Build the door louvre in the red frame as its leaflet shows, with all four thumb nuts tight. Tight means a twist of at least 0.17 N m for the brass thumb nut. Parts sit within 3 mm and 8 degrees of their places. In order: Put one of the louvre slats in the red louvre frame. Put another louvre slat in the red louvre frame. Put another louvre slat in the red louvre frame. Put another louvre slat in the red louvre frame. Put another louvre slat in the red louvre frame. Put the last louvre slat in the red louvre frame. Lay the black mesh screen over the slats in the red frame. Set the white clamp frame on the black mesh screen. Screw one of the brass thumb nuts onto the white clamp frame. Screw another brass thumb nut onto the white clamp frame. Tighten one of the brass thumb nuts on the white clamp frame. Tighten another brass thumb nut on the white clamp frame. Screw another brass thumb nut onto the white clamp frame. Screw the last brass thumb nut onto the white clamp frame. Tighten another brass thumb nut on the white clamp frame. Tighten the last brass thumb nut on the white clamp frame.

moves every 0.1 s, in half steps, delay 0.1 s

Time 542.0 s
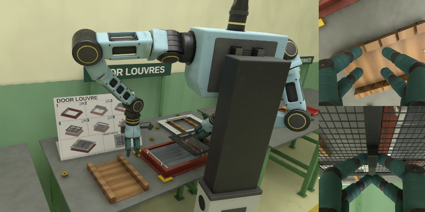C520 R560645539467583544419499441009t519489631i519514631m481506628r481494629e643586476 L482641483503600501523500403028t519522631i519478631m481478631r481522632e445528448

R395496435
R395496435499498503500
R398496436e416498474
R405500440
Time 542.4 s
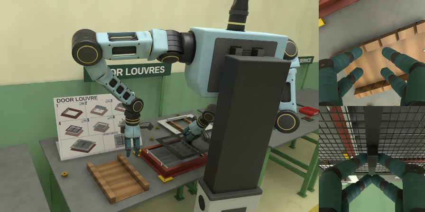C520 R545645530466583544419498441009t519489631i519513631m481506628r481494628e630587472 L482641483503600501523500403028t519522631i519478631m481478631r481522632e445528448

R425506452t500510496i500483492m500492496r500508496
R449514467
R473516482
R490516492
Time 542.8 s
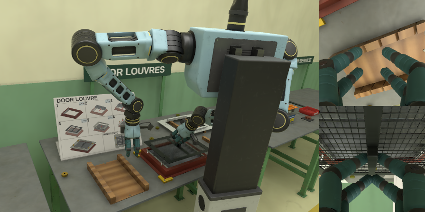C520 R533646523466583544419498441009t519489631i519513631m481506628r481494628e622587471 L482641483503600501523500403028t519522631i519478631m481478631r481522632e445528448

R498510497
hold
hold
hold
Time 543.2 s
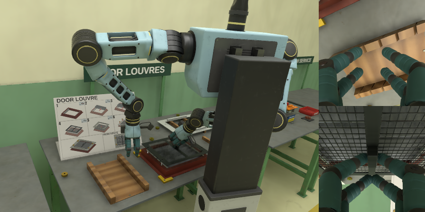C520 R532648522465583544420498441009t519489631i519513631m481506628r481494628e621587471 L482641483503600501523500403028t519522631i519478631m481478631r481522632e445528448

R503502501502500499500
R504504499502500496500
R504510499
R504516499
R502520499
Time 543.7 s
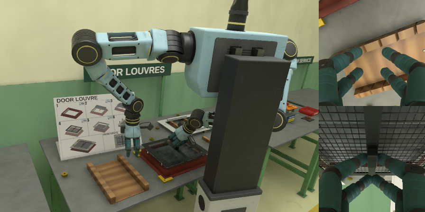C520 R532649522467583545419500441009t519489631i519513631m481506628r481494628e620587471 L482641483503600501523500403028t519522631i519478631m481478631r481522632e445528448

R503526501t500508497i501486494m500494497r500507497
R503524501t500503499i500495498m500498499r500502499
R503520501t500499500i500501500m500501500r500499500
Rt500497500i500503500m500503500r500497500
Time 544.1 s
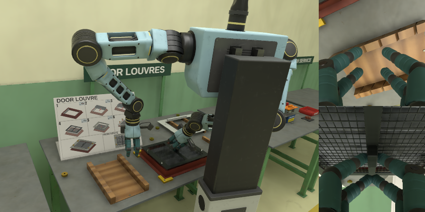C520 R532653523467583545419500441011t519488631i519515631m481507629r481493629e620587472 L482641483503600501523500403028t519522631i519478631m481478631r481522632e445528448

Rt500495500i500505500m500505500r500495500
Rt500490499i500510499m500511501r500489501
Rt500492500i500506500m500511502r500489502
Rt500496500i500503500m500509502r500491502
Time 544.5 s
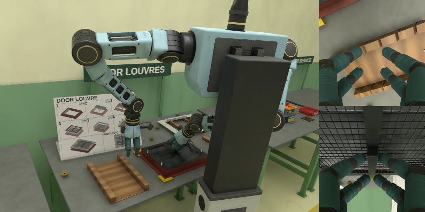C520 R532654522467583545419500441025t519480631i519521631m481514629r481486629e620588473 L482641483503600501523500403028t519522631i519478631m481478631r481522632e445528448

Rm500506501r500494501
hold
Rr500498501e507508524
R500500500e516518549
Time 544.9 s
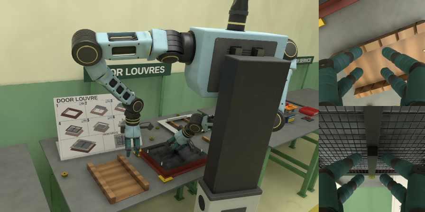C520 R532654522467583544419500441028t519478631i519522631m481521631r481479631e620588473 L482641483503600501523500403028t519522631i519478631m481478631r481522632e445528448

Re523526574
Re522526584
R504500499500500500500
Re509510542
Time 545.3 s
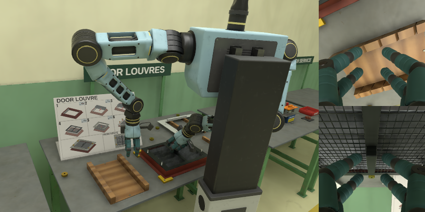C520 R532654522467583545419500441028t519478631i519522631m481522631r481478631e624591484 L482641483503600501523500403028t519522631i519478631m481478631r481522632e445528448

R504500499
R502500499
hold
hold
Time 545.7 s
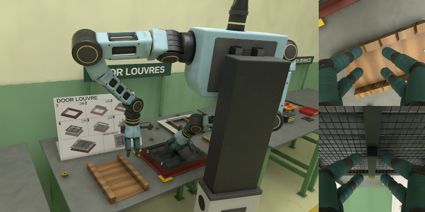C520 R532654522467583545419500441028t519478631i519522631m481522631r481478631e624592487 L482641483503600501523500403028t519522631i519478631m481478631r481522632e445528448

R503490501 L513500508
R503476501500502500500 L528500520
R507458507498506501500 L554502541
R513448520496512501500 L580504562
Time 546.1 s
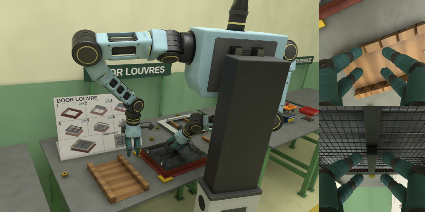C520 R532651522467583545419500442028t519478631i519522631m481522631r481478631e625592486 L485641486503600501523500403028t519522631i519478631m481478631r481522632e444530451

R530454549488530503500 L602506578
R549468578482550505500 L617508590
R566486603477568508500 L623508596
R577496619473580510500 L627508598e541584648
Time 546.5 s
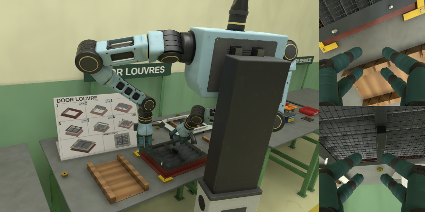C520 R537645530473586544410495456028t519478631i519522631m481522631r481478631e625592486 L499642497502600500523500403028t519522631i519478631m481478631r481522632e445543471

R581502626471586510500 L629506597e556578643
R583502629469588511500 L628506595e569570637
R585504631469588511500 L628506595e581564626
R585504631469588511500 L628506595e591558615
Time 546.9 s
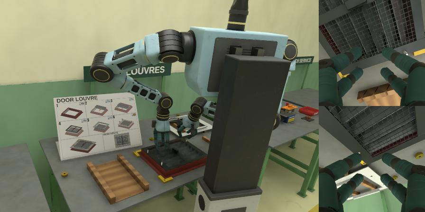C520 R552646553489592537401485508028t519478631i519522631m481522631r481478631e621592488 L521644514502600500523500403028t519522631i519478631m481478631r481522632e455555493

R586504633471590510500 L630506594e600552604
R586504630471588510500e451498578 L630506594e608544594
R586504630471588510500e461496600 L630506594e614536585
R585502631469588511500e465490614 L628506595e619530577
